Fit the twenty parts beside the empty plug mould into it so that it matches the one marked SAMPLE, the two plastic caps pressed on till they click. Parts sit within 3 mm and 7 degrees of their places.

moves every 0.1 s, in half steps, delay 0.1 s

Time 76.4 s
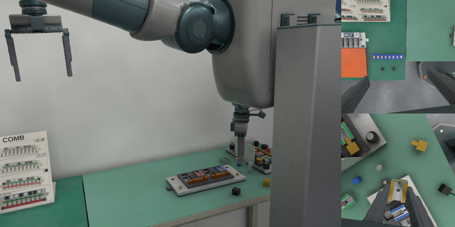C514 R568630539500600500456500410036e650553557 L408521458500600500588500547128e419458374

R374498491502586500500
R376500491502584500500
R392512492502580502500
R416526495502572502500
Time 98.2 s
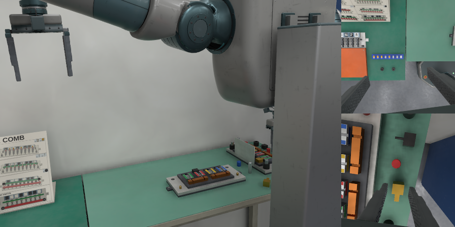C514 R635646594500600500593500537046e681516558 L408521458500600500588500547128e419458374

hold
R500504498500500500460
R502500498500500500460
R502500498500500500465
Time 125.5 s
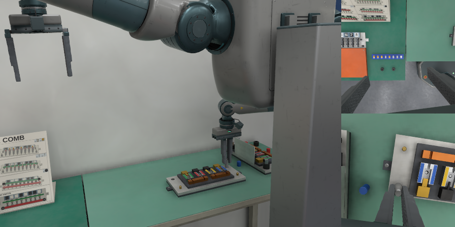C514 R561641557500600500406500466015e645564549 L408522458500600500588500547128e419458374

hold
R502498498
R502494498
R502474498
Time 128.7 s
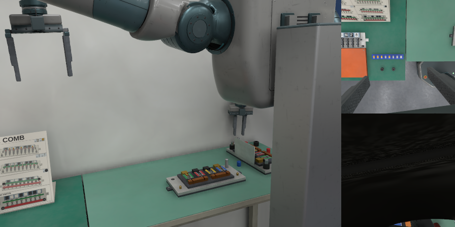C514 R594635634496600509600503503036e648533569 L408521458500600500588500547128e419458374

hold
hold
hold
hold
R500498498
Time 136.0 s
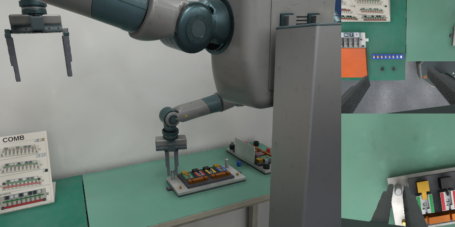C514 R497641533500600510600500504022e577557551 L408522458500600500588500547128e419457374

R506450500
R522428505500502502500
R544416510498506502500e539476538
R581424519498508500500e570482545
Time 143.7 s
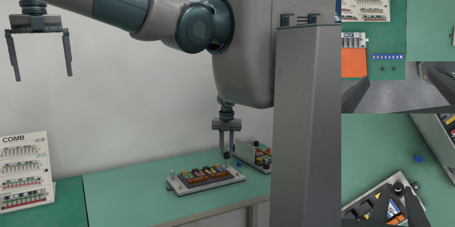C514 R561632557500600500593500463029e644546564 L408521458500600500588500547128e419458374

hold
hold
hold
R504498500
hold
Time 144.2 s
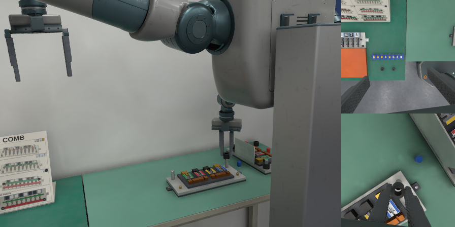C514 R561632557500600500593500463029e644546564 L408522458500600500588500547128e419458374

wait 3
R504500498
R504504498
R504508498
R502510500
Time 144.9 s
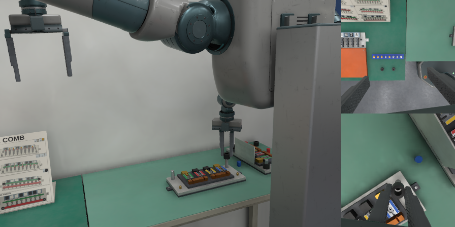C514 R561632557500600500593500463029e644546564 L408522458500600500588500547128e419458374

R502512500500500500500
R502512500
R502512498
R502512498
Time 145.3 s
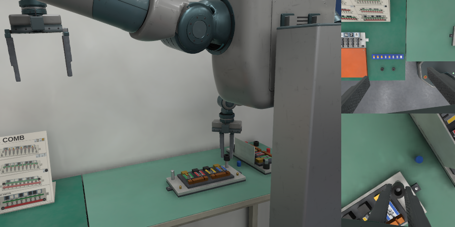C514 R561635557500600500593500463029e643547564 L408522458500600500588500547128e419458374

R502512498
R502512498
R502512498
R502512498
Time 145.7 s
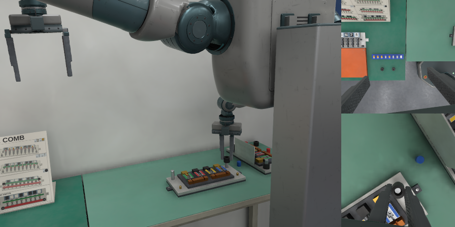C514 R561637557500600500593500463029e643548563 L408522458500600500588500547128e419458374

R502512500
R502512500
R502512500
R502512498
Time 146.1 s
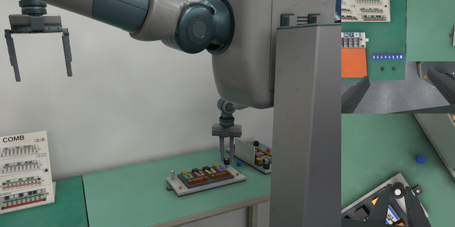C514 R561640557500600500593500463029e643549562 L408522458500600500588500547128e419458374

R504512498
R504514500
R504514500
R502512500
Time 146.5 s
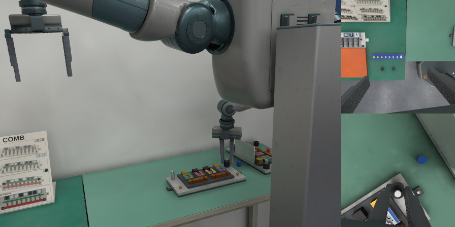C514 R561642557500600500593500463029e642550562 L408522458500600500588500547128e419458374

R502508498
hold
hold
R502500498500500500510
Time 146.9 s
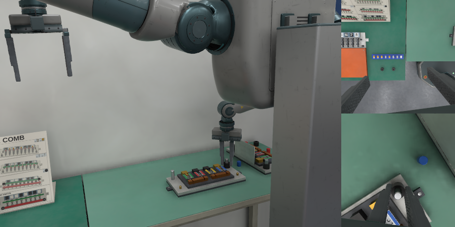C514 R561644557500600500593500463029e642551562 L408522458500600500588500547128e419458374

R502500498500500500507
hold
hold
R502494500
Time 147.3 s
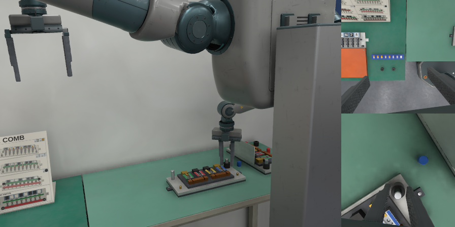C514 R561644557500600500593500463036e642551561 L408522458500600500588500547128e419458374

R502472500
R504446502
R512418510
R521404525500498500500
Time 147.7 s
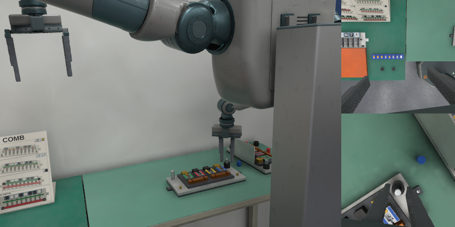C514 R562636558500600500593500463036e644547563 L408522458500600500588500547128e419458374

R542408552
R561424578498496500500
R580448601
R586464613500496500514
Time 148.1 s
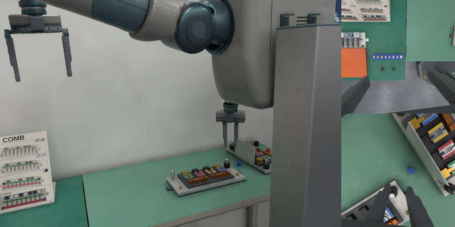C514 R571622569500600500593500465036e654536566 L408522458500600500588500547128e419458374

R590480618500496500500
R592490618500496500500
R591496620500496500500
R591498620
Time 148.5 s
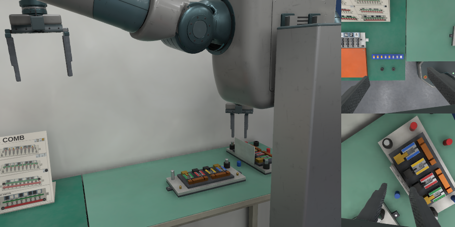C514 R586620590500600499594500467050e664528565 L408521458500600500588500547128e419458374

R591498620502496500500
R592500618502496500500
R592508618502496500500
R590518616502496500500
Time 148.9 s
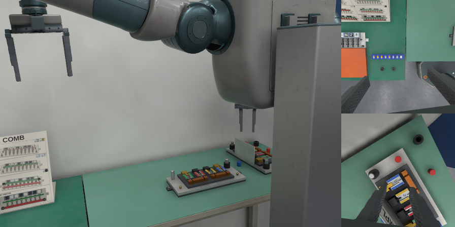C514 R602621611500600499595500469050e667525564 L408521458500600500588500547128e419458374

R586538611502496500500
R578558603502496500500
R561582582502496500500
R546596558
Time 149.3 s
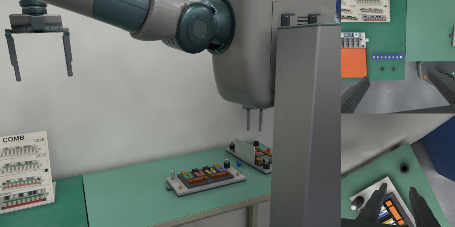C514 R615628628499600499596500471050e664527565 L408521458500600500588500547128e419458374

R527590531502498498500
R514572513
R504544502
hold
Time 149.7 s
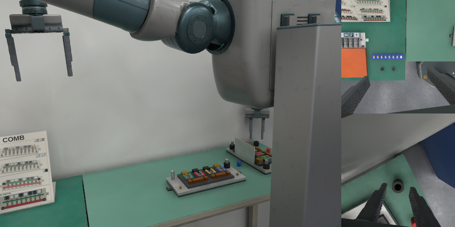C514 R620642634500600499596500472050e654535566 L408521458500600500588500547128e419458374

hold
hold
hold
hold
hold
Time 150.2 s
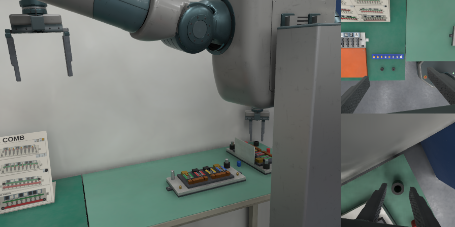C514 R620644634500600500596500472050e652537566 L408521458500600500588500547128e419458374

R500498498
R498498496
hold
R500498498
hold
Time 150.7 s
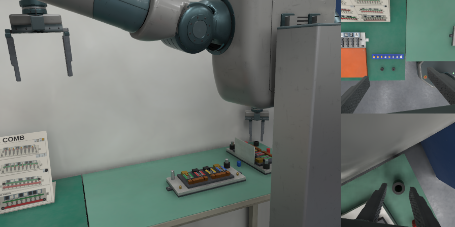C514 R619644634500600500596500472050e652537566 L408521458500600500588500547128e419458374

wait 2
R502510498
R502520498
R502524498
R502520500
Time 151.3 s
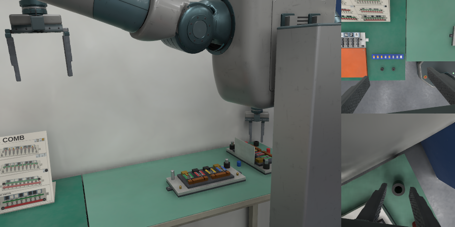C514 R619647634500600500596500472050e650538566 L408521458500600500588500547128e419458374

hold
R500504498502500500460
R502500498502500500460
R502498498500500500468
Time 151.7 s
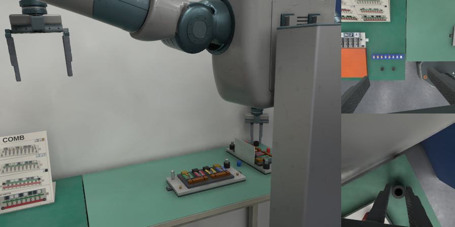C514 R619649634500600500596500472029e649539566 L408521458500600500588500547128e419458374

hold
R500494498
R500472498
R498442494
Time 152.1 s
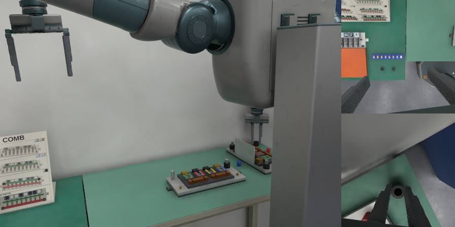C514 R619648634500600500596500472029e649539566 L408521458500600500588500547128e419458374

R487406485
R473382473
R450380454
R428392435
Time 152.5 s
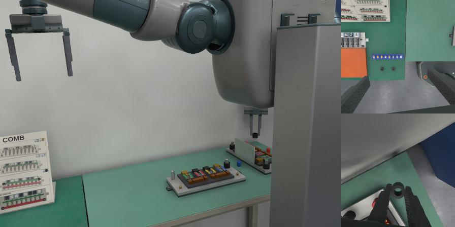C514 R616632631500600501596500472029e658531566 L408521458500600500588500547128e419458374

R407420418e514464507
R395442410
R388466404
R384482399
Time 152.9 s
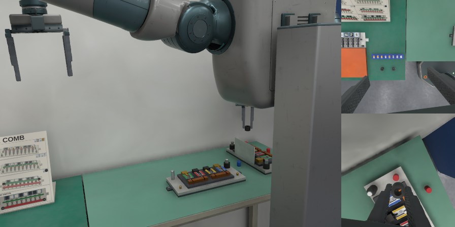C514 R598619616500600501596500472029e662524567 L408521458500600500588500547128e419458374

R382492399
R384498399
R384498399
R384500399
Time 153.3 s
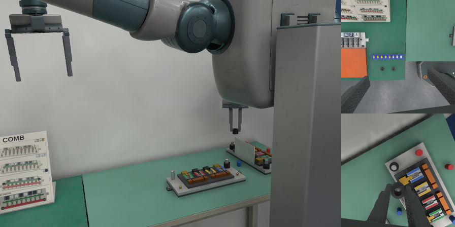C514 R577618599500600500596500472029e653528569 L408521458500600500588500547128e419458374

R386498400
R384498399
R386498400
R386498402
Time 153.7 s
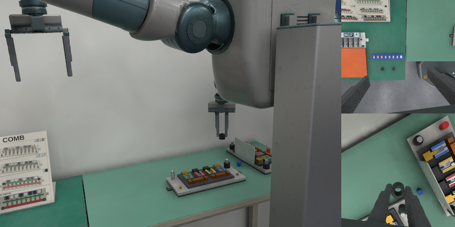C514 R556618582500600500596500472029e639534571 L408521458500600500588500547128e419458374

R386498400
R386498402
R386498400500498502500
R386498402
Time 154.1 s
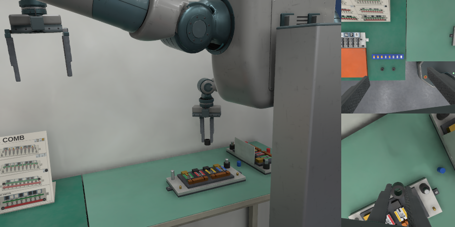C514 R535618564500600500596500472029e619540571 L408522458500600500588500547128e419458374

R386500402
R386502402
R388510402
R390518404
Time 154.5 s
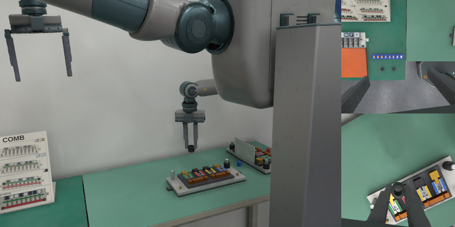C514 R514619548500600500596500473029e597545566 L408522458500600500588500547128e419458374

R399536412
R415550425
R446558450
R473554473
